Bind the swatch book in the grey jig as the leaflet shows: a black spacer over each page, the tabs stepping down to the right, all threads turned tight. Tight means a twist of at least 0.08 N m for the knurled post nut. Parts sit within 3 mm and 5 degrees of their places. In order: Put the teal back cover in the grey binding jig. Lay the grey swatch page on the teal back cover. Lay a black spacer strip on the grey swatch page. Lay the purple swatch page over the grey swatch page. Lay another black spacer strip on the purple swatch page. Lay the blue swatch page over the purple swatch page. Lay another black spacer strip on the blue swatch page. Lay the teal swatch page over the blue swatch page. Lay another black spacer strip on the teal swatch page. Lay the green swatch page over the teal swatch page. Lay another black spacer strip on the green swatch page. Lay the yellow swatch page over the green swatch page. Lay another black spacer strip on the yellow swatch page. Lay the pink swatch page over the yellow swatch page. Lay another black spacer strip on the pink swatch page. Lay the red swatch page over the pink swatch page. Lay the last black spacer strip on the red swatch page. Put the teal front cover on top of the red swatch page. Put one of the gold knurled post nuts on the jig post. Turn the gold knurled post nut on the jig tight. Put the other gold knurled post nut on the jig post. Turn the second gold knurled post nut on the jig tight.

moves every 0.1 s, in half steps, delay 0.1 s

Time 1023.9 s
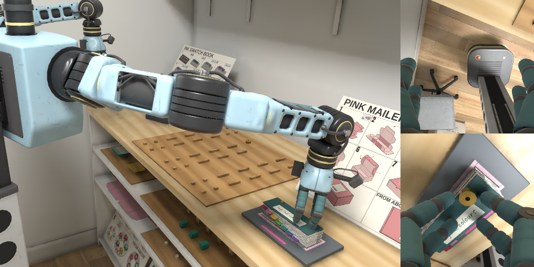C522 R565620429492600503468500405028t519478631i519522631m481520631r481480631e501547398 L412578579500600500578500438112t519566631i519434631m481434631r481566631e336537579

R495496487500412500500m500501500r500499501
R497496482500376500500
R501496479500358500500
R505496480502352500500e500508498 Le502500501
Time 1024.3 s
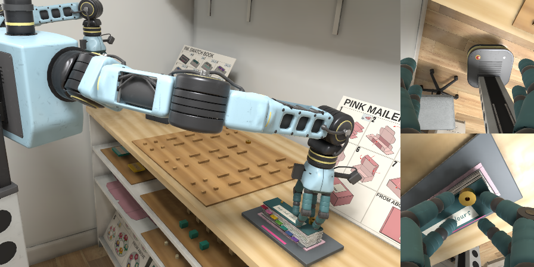C522 R565620427491600499503500400027t519478631i519522631m481521631r481479631e501547398 L412578579500600500578500438112t519566631i519434631m481434631r481566631e336537579

R508498482502350500500
R512498484502348500500
R515498486500348500500
R518498489500348500500
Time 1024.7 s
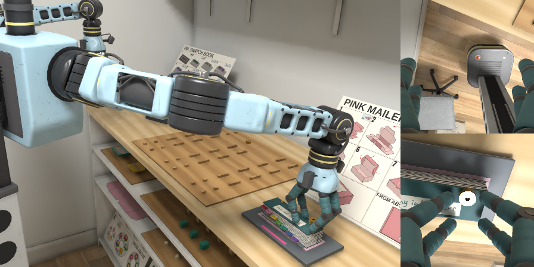C522 R566620424494600494573500431027t519478631i519522631m481521631r481478632e501548397 L412578579500600500578500438112t519566631i519434631m481434631r481566631e336537579

R519498495500348500500
R518500499500348500500
R519500503500348500500
R518500508500348500500
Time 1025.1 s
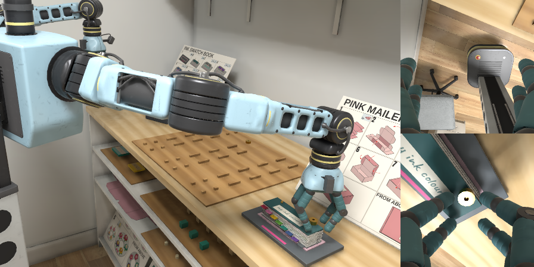C522 R570620423500600492600500505027t519478631i519522631m481521631r481478632e501548397 L412578579500600500578500438112t519566631i519434631m481434631r481566631e336537579

R515500511502356500500
R510500508502392500500
hold
R500498502500472498500
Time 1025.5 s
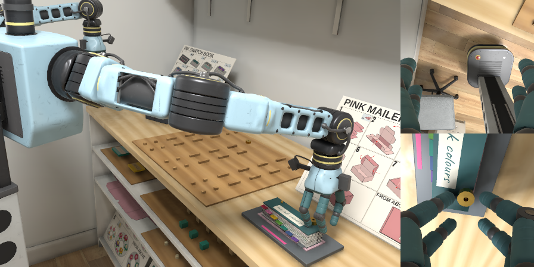C522 R573621425506600495569500572027t519478631i519522631m481521631r481478632e501548397 L412578579500600500578500438112t519566631i519434631m481434631r481566631e336537579

hold
hold
hold
Rt500506500i500494500m500495500r500506500
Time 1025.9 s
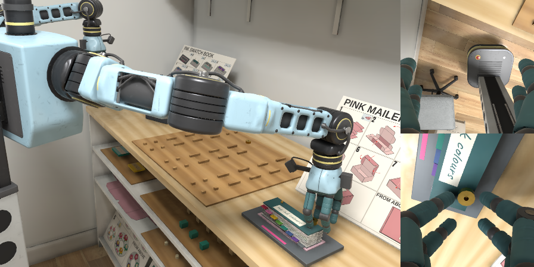C522 R573621425507600495560500580027t519478631i519522631m481521631r481478632e501548397 L412578579500600500578500438112t519566631i519434631m481434631r481566631e336537579

hold
R496500499t500506500i500494500m500495500r500506500
Rt500503500i500498500r500502500
Rt500504498i500494497m500495498r500506497
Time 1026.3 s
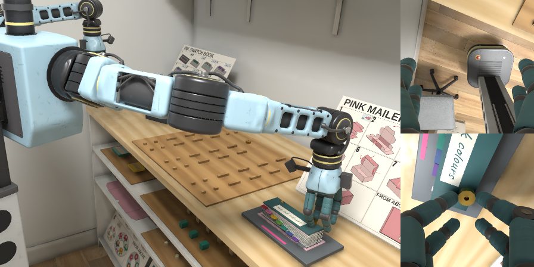C522 R573620425507600495560500580018t519483632i519517632m481517631r481484632e501548397 L412578579500600500578500438112t519566631i519434631m481434631r481566631e336537579

Rt500507497i500488495m500491496r500510495
Rt500509496i500484494m500487495r500514494
Rm500490496r500510496
R498498499t500510497i500485494
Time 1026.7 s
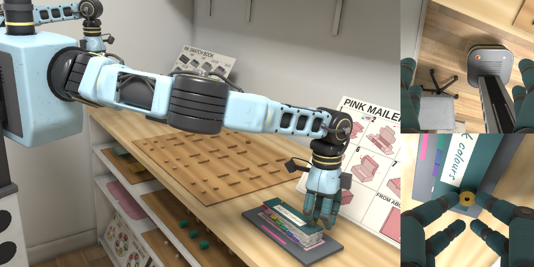C522 R573621425507600495560500580015t519484631i519516631m481509628r481492628e501548397 L412578579500600500578500438112t519566631i519434631m481434631r481566631e336537579

hold
R498498499500504500500t500509497
R495498497500524500500
R493498496500548500500
R490498492500566500500
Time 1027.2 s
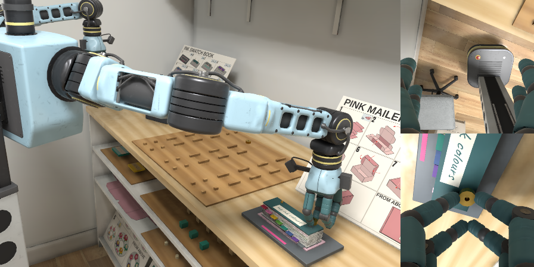C522 R573621424506600495564500577015t519485631i519515631m481507627r481494627e501548397 L412578579500600500578500438112t519566631i519434631m481434631r481566631e336537579

R490498492500572500500
R490498494500556500500
hold
hold
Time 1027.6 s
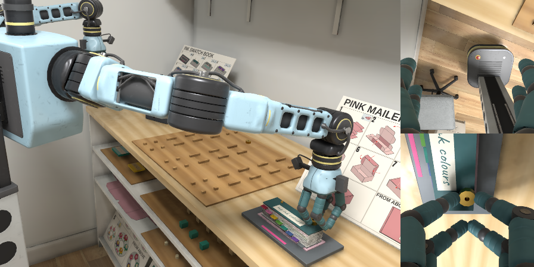C522 R572621423504600493586500551014t518485631i519515631m481507627r481494627e501548397 L412578579500600500578500438112t519566631i519434631m481434631r481566631e336537579

hold
hold
hold
R493498498500524500500
R491498496500548500500
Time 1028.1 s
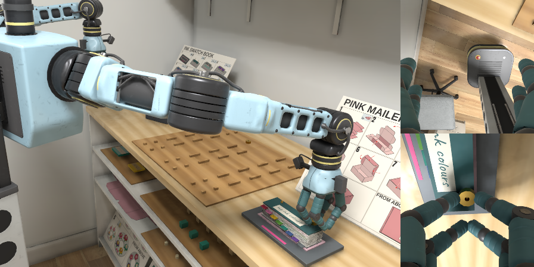C522 R571621423504600493588500548014t518485631i519515631m481507627r481494627e501547397 L412578579500600500578500438112t519566631i519434631m481434631r481566631e336537579

R487498497500570498500
R487498497500574498500
R489498499500556500500
R492498500500534500500
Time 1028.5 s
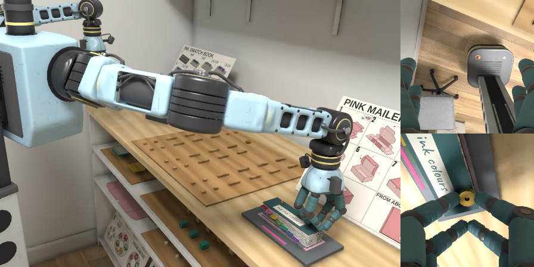C522 R570621423502600492598500520014t518485631i519515631m481507627r481494627e501547397 L412578579500600500578500438112t519566631i519434631m481434631r481566631e336537579

hold
hold
hold
hold
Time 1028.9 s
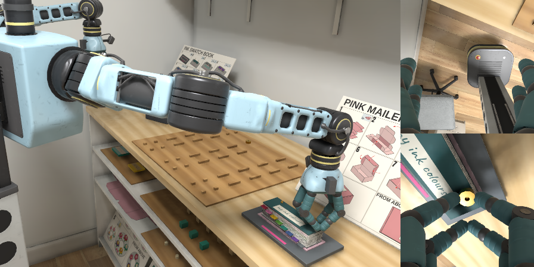C522 R569621423501600492600500506014t518485631i519515631m481507627r481494627e501547397 L412578579500600500578500438112t519566631i519434631m481434631r481566631e336537579

Rt500507498i500489496m500497499r500503499
Rt500502500i500496499m500499500r500501500
Rt500499500i500501500m500501500r500499500
Rt500497500i500503500m500503500r500497500
Rt500495500i500505500m500505500r500495500
R498498499
Rt500496500i500502500
hold
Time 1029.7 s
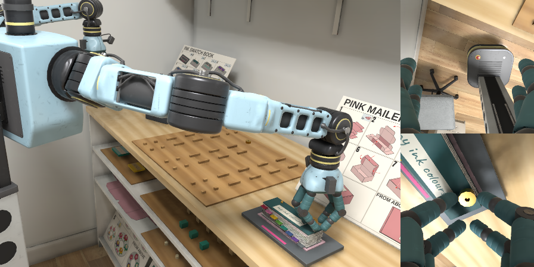C522 R569621423501600492600500506023t518481631i519520631m481511628r481490628e501547397 L412578579500600500578500438112t519566631i519434631m481434631r481566631e336537579

R500498500500494500500
R504496501500462500500t500501500m500505502r500494502
R509496504500424500500t500501500i500501500m500507502r500492503
R512496505500394500500m500507502r500492503
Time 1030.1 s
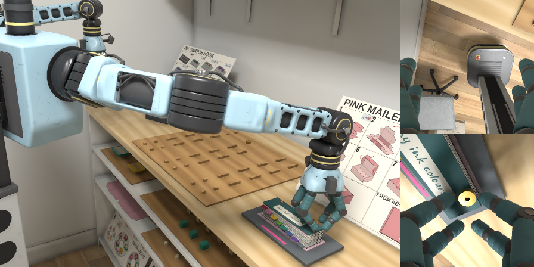C522 R570621423501600492599500510026t518478631i519521631m481513628r481488628e501547397 L412578579500600500578500438112t519566631i519434631m481434631r481566631e336537579

R512496507500380500500t500499500m500505502r500494502
R511498510500376500500m500503501
R509500512500380500500m500502501
R507500511500410500500
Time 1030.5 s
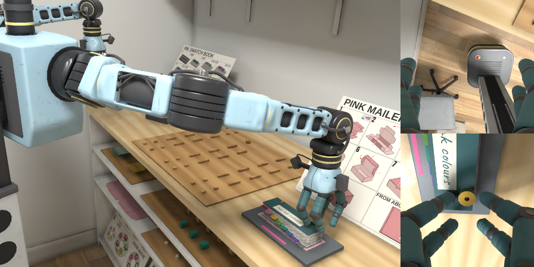C522 R572620424505600494577500563027t518478631i519522631m481520631r481480631e501547397 L412578579500600500578500438112t519566631i519434631m481434631r481566631e336537579

Rr500499500
R500498502501476498500
R498498500
hold
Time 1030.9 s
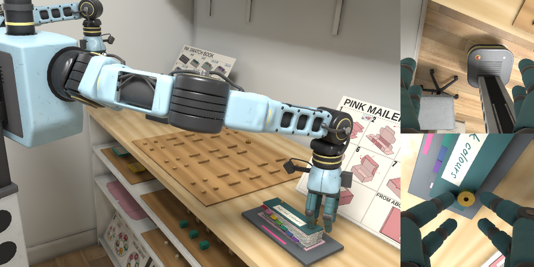C522 R573621425507600496548500588027t518478631i519522631m481521631r481479631e501547397 L412578579500600500578500438112t519566631i519434631m481434631r481566631e336537579

hold
R498498499500500500500t500504500i500495500m500495500r500505500
hold
Rt500504500i500495500m500495500
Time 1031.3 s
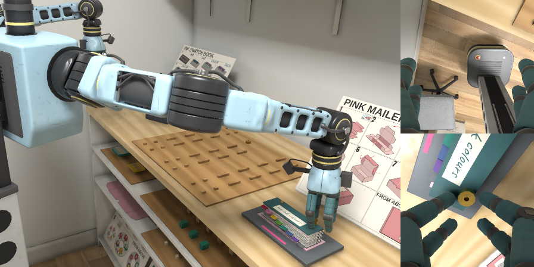C522 R573621425508600496547500588024t518480631i519520631m481519631r481481631e501547397 L412578579500600500578500438112t519566631i519434631m481434631r481566631e336537579

Rt500504500i500495500m500495500r500505500
Rt500504500m500497500
R498498499500504500500t500501500i500496499m500497499r500503499
R495498497500524500500t500504498i500490496m500493497r500507497
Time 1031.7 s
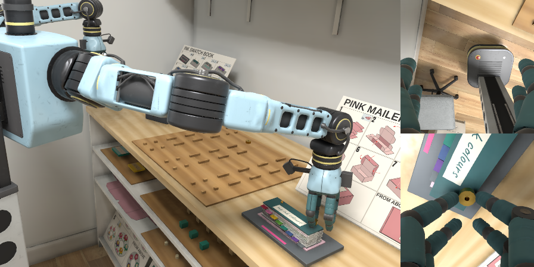C522 R573621425508600496547500588017t518483631i519517632m481514631r481486631e501547397 L412578579500600500578500438112t519566631i519434631m481434631r481566631e336537579

R492500494500548500500t500508497i500485494m500488495r500512495
R492498492500566500500t500509496i500485494m500489495r500511495
R489498490500572500500t500510496i500485494m500491496r500508496
R490498492500556500500r500506498
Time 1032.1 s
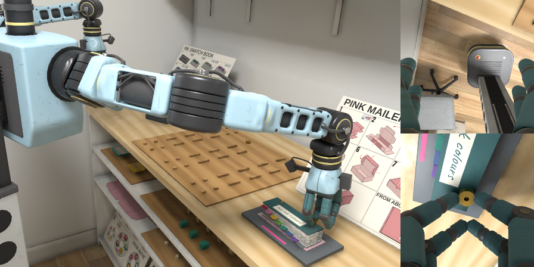C522 R573621424506600495566500575015t518484630i519515631m481506628r481494628e501547397 L412578579500600500578500438112t519566631i519434631m481434631r481566631e336537579

R493498496t501509497
hold
hold
hold
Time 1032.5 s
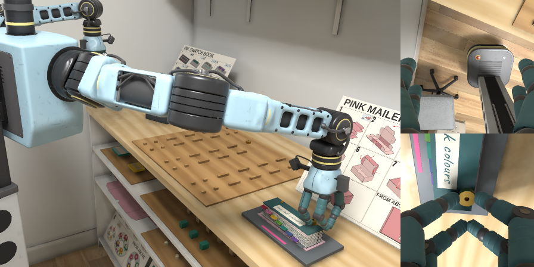C522 R572621424505600494579500561015t519484630i519515631m481506628r481494628e501547397 L412578579500600500578500438112t519566631i519434631m481434631r481566631e336537579

hold
R493498498500524500500
R491498496500550500500e502508500
R488496495500570500500
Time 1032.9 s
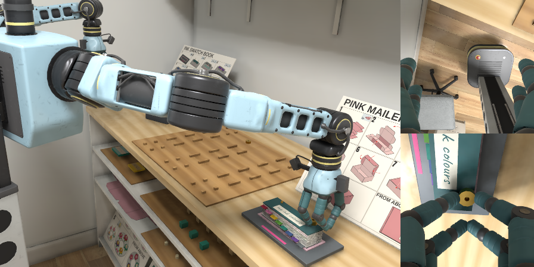C522 R572621424505600493583500556014t519485630i519515631m481506628r481494628e501547397 L412578579500600500578500438112t519566631i519434631m481434631r481566631e336537579

R486496495498574500500
R489496497498556500500
hold
R496498499500514500500
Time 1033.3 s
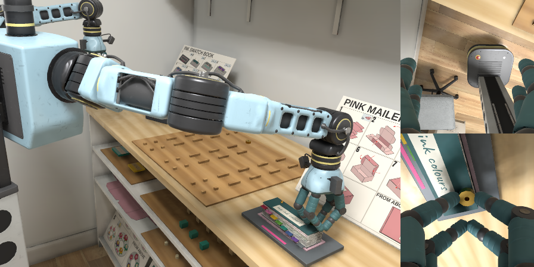C522 R570621423502600492597500525014t519485630i519515631m481506628r481494628e501548397 L412578579500600500578500438112t519566631i519434631m481434631r481566631e336537579

hold
hold
hold
R494498500500512500500
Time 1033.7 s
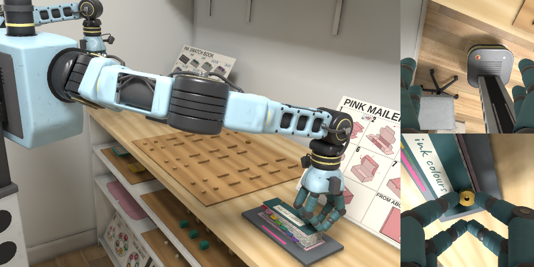C522 R570621423502600492598500521014t519485630i519515631m481506628r481494628e501548397 L412578579500600500578500438112t519566631i519434631m481434631r481566631e336537579

R494498500500526500500
R492498500500536500500i501484494
R492498500500538500500
R492496500500528500500i501484494
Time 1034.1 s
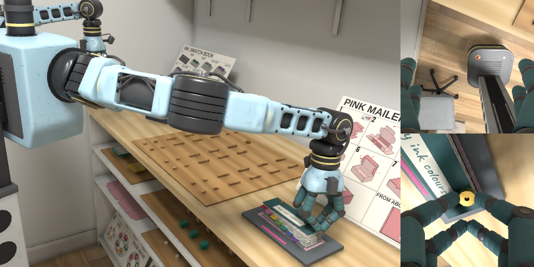C522 R570621423501600492600500509014t519485630i519515631m481506628r481494628e501548397 L412578579500600500578500438112t519566631i519434631m481434631r481566631e336537579

R494496500500518500500i501485494
Rt499508497i501485493
Ri502484493
Ri502484494
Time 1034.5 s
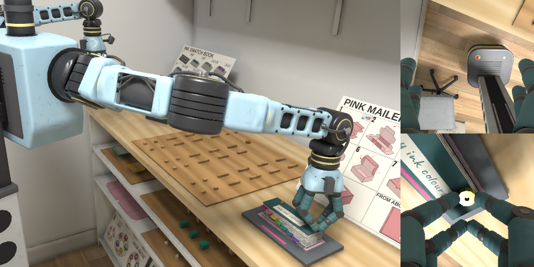C522 R569621423500600492600500498014t519485630i519515631m481506628r481494628e501548397 L412578579500600500578500438112t519566631i519434631m481434631r481566631e336537579

Ri502485494
Ri502485494
Ri502485494
Ri502485494
Ri502485494
R496496501i502485494
Ri502485494
Ri502485494
Ri502485494
Ri502485494
Ri502485494
Rt500504499i501492497m500497499r500503499
Rt501500500i500499500m500499500r500499500
Rt500498500i500502500m500502500r500498500
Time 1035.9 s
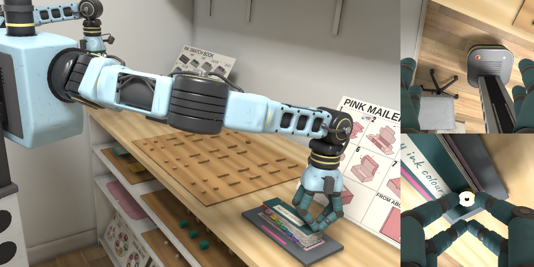C522 R569620423500600492600500498015t518484630i519515631m481506628r481494628e501548397 L412578579500600500578500438112t519566631i519434631m481434631r481566631e336537579

Rt500496500i500504500m500504500r500496500
Rt500495500i500504500m500505500r500496500
Rt500498500
Rm500507501r500492501
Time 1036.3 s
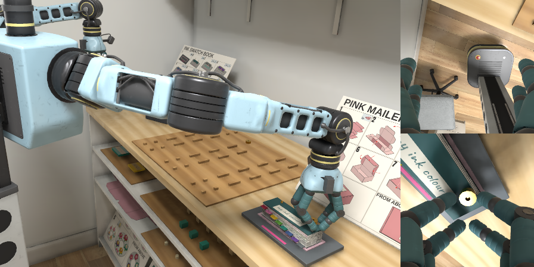C522 R569620423500600492600500498024t518480631i519519631m481510628r481490628e501548397 L412578579500600500578500438112t519566631i519434631m481434631r481566631e336537579

Rt500500501i500502500m500508502r500492502
R502498500500474498500t500499500m500508502r500492502
R509496502500428498500m500506502r500494502
R514494505502382500500t500499500
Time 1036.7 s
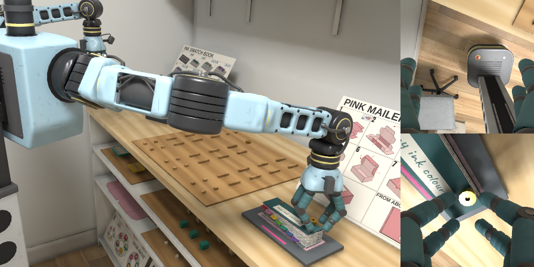C522 R569620423500600491600500504026t518479631i519521631m481518630r481482630e501548397 L412578579500600500578500438112t519566631i519434631m481434631r481566631e336537579

R517496508502354500500
R516498512500342500500m500502500
R513500517500338500500m500501500r500499500
R508500516500362500500
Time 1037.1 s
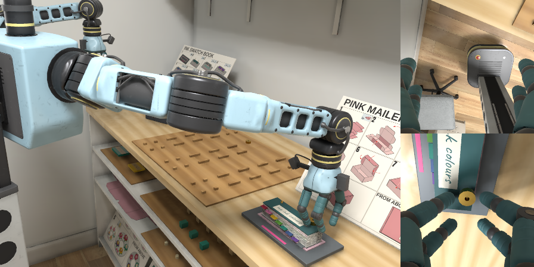C522 R572620424506600494571500570027t518478631i519522631m481521631r481479631e501547397 L412578579500600500578500438112t519566631i519434631m481434631r481566631e336537579

R505500511500408500500
hold
hold
hold
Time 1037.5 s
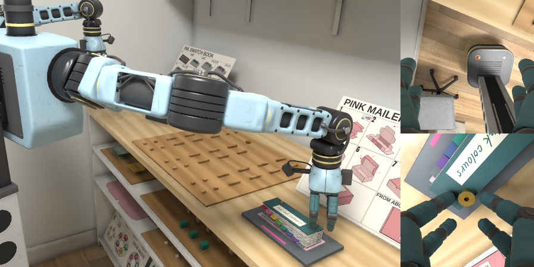C522 R573620426508600498529500596027t518478631i519522631m481521631r481479631e501547397 L412578579500600500578500438112t519566631i519434631m481434631r481566631e336537579

hold
hold
Rt500505500i500494499m500496500r500505500
hold
Rt500505500i500494500m500496500r500505500
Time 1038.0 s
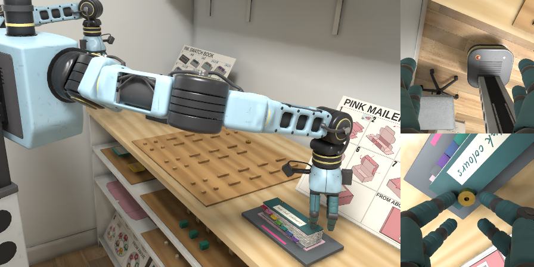C522 R573620426508600498527500596023t518481631i519520631m481520631r481480631e501547397 L412578579500600500578500438112t519566631i519434631m481434631r481566631e336537579

Rt500505500i500495500m500496500r500505500
Rt501500500i500499500m500496500
Rt500503499i500495498m500496499r500505499
Rt500507497i500489496m500492497r500509496
Rt500510496i500485494m500488495r500512494
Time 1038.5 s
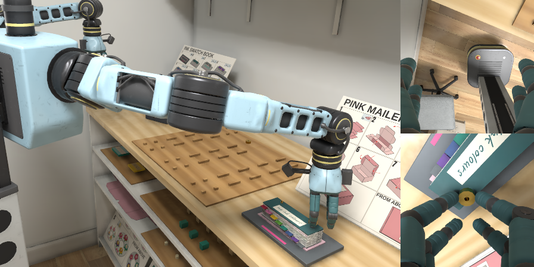C522 R573620426508600498528500596016t519483631i519516631m481514630r481487631e501547397 L412578579500600500578500438112t519566631i519434631m481434631r481566631e336537579

hold
Rt500510496i500485494m500493497r500507497
R496498499500508500500t500510497
R495498497500522500500
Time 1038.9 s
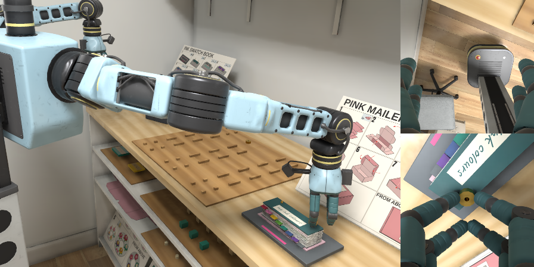C522 R573620426508600498528500596014t519485630i519515631m481507628r481494627e501547397 L412578579500600500578500438112t519566631i519434631m481434631r481566631e336537579

R495498495500536500500
R494498493500544498500
R494498493500548498500
R492498494500548500500t500507497i500487495m500497499r500502499
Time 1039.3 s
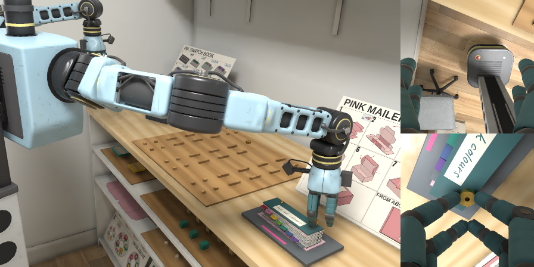C522 R573621425507600496544500590014t519485631i519515631m481507628r481495627e501547397 L412578579500600500578500438112t519566631i519434631m481434631r481566631e336537579

R492498494500550500500t500504499i500491497m500502501r500498501
R492498494500550500500t500503499i500493498m500503501r500497502
R492498494500550500500
R492498494500548500500t500504499
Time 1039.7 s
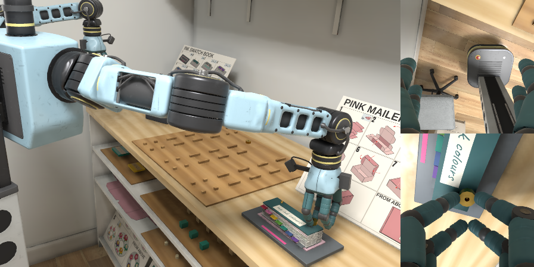C522 R572621424506600494566500575015t519485631i519516631m481509628r481492628e501547397 L412578579500600500578500438112t519566631i519434631m481434631r481566631e336537579

R492498494500548500500
R491498496500550500500
R491498496500550500500
R491498496500550500500
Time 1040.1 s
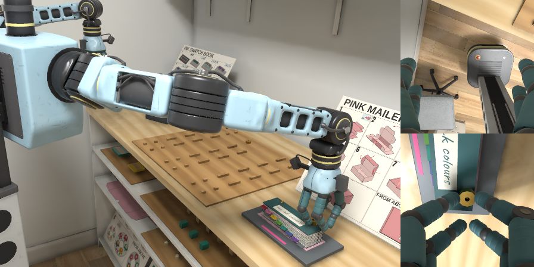C522 R571620424504600493583500555015t518485631i519516631m481510629r481492629e501547397 L412578579500600500578500438112t519566631i519434631m481434631r481566631e336537579

R491498496500548500500
R491498496500548498500
R489498497500550498500
R489498497500550500500
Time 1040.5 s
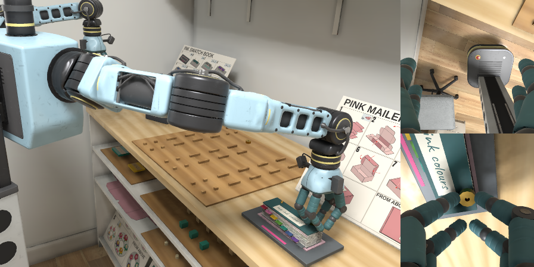C522 R570621423503600492595500532015t518485631i519516631m481510629r481492629e501547397 L412578579500600500578500438112t519566631i519434631m481434631r481566631e336537579

R489498499500550500500t500505498i500491497m500499500r500501499
R489498499500550500500i500489496m500498499r500502499
R491498498500542500500t500506498i500488495m500496499r500503498
Rt500507497i500486494m500495498r500504498
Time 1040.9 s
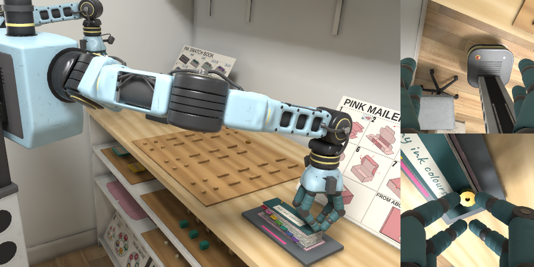C522 R569621423501600492600500508014t518485631i519516631m481509629r481492629e501547397 L412578579500600500578500438112t519566631i519434631m481434631r481566631e336537579

Rt500508497i500485494m500495498r500505498
R496498499t500505498i500490496m500499500r500501500
Rt500503499i500493498m500503501r500497501
hold
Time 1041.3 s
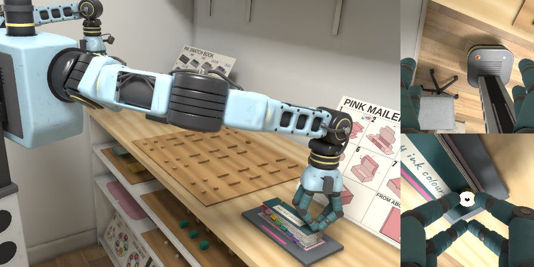C522 R569620423500600492600500497014t518485631i519515631m481508628r481493628e501547397 L412578579500600500578500438112t519566631i519434631m481434631r481566631e336537579

hold
Rt500502500i500496499m500501500r500501500
Rt500501500i500499500m500499500
Rt500498500i500502500m500501500r500499500
Rt500496500i500504500m500503500r500496500
Rt500493500i500505499m500508501r500491501
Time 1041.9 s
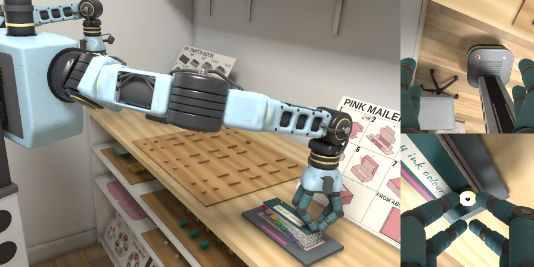C522 R569620423500600492600500497017t518484631i519517632m481509629r481492629e501547397 L412578579500600500578500438112t519566631i519434631m481434631r481566631e336537579

Rt500496500m500509502r500490502
Rt500498500i500502500m500508502r500491502
hold
R500498502500480500500m500504501r500496501
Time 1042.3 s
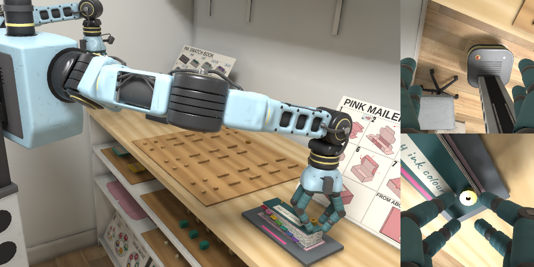C522 R569621423500600492600500497027t518479631i519522631m481518630r481483630e501547397 L412578579500600500578500438112t519566631i519434631m481434631r481566631e336537579

R506496500500444500500
R511496503500410500500
R514496505500388500500
R512498507500380500500r500499500
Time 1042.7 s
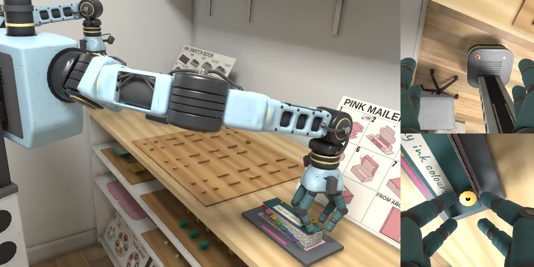C522 R570620423501600492598500518027t518479631i519522631m481521631r481479631e501547397 L412578579500600500578500438112t519566631i519434631m481434631r481566631e336537579

R513500509500376500500
R509500510500394498500
R506500507500430498500
hold
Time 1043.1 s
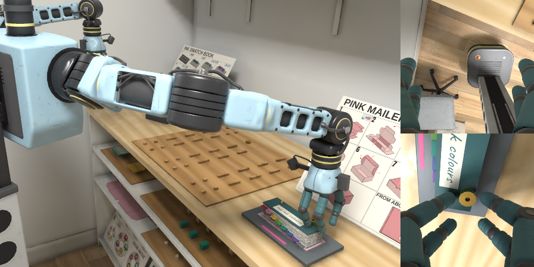C522 R572620424506600494569500573027t518479631i519522631m481521631r481479631e501547397 L412578579500600500578500438112t519566631i519434631m481434631r481566631e336537579

R498498500500486500500
hold
hold
hold
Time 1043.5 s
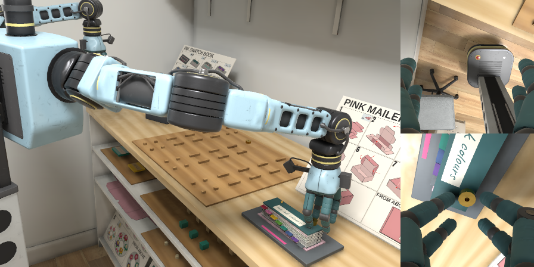C522 R573621425507600495556500583027t518479631i519522631m481521631r481478631e501547397 L412578579500600500578500438112t519566631i519434631m481434631r481566631e336537579

hold
R500498498t500505500i500495500m500495500r500505500
hold
Rt500505500i500495500m500495500r500505500
Rt500504500i500495500m500495500r500505500
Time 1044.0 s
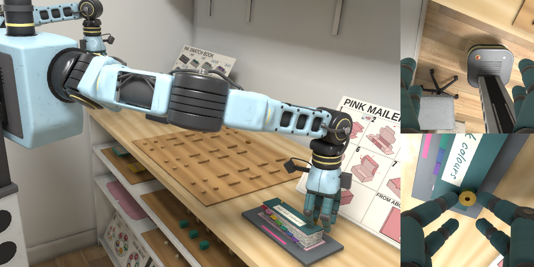C522 R573621425507600495556500583019t518483631i519518631m481518631r481482631e501547397 L412578579500600500578500438112t519566631i519434631m481434631r481566631e336537579

Rt500503499i500495499m500496499r500504499
R498500500500502500500t500506498i500490496m500491497r500508497
R498500499500512500500t500509496i500485493m500488494r500512494
R495500497500526500500i500486494r500510495
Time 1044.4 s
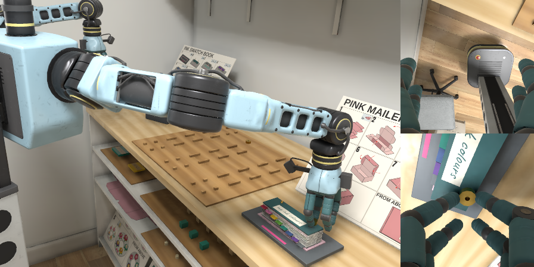C522 R573621425507600495557500582016t518484631i519516631m481511630r481488629e501547397 L412578579500600500578500438112t519566631i519434631m481434631r481566631e336537579

R495498495500536500500t500510496i500485494m500492497r500508497
R493498496500540500500
R493498496500542498500
R493498496500542498500
